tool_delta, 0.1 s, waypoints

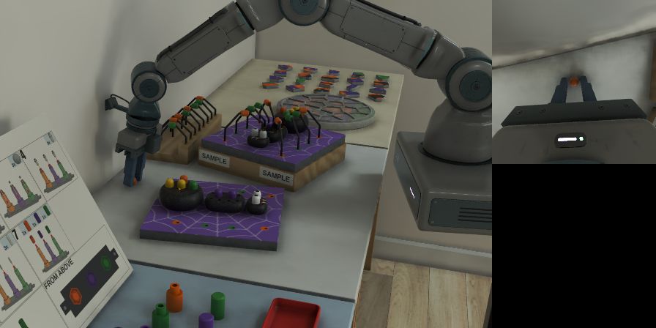R -217 603 1431, -16 98 7, 37 0 93, 26. Base. Camera 1419, 2 36 93, 100 -5 0

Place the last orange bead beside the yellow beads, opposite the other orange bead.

R500500499500500500474 B500500500
